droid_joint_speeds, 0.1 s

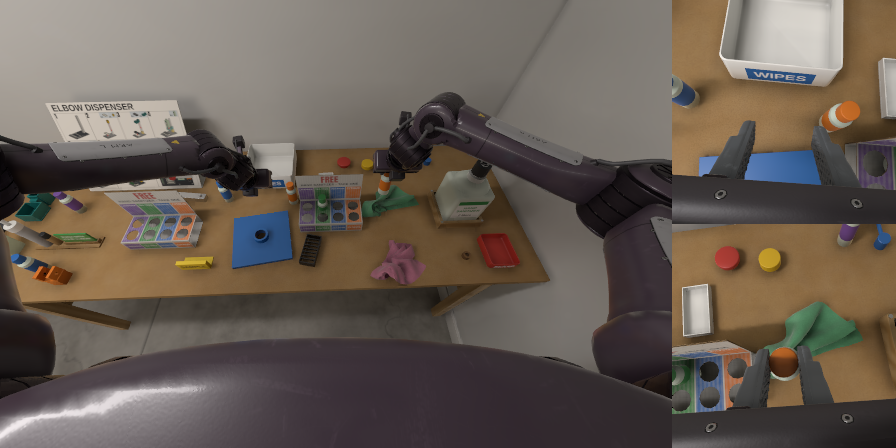R joints 76 38 -81 92 -67 -36 -47, 624 -149 219, 53 0 -85, 0 -100 1, 24. L joints 94 43 -121 92 -39 -24 -44, 632 235 154, 56 3 -83, 5 -100 0, 50. Torso joints 823. Base. Head 0 57. Camera 127 0 720, 54 0 -84, 0 -100 0

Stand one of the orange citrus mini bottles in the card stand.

[0.02, -0.38, -0.06, -0.22, 0.20, 0.18, -0.54, 0.83, -0.02, 0.34, -0.02, -0.20, 0.15, 0.10, -0.19, 0.54, -0.001, 0.000, 0.000, 0.00, 0.00, 0.00]
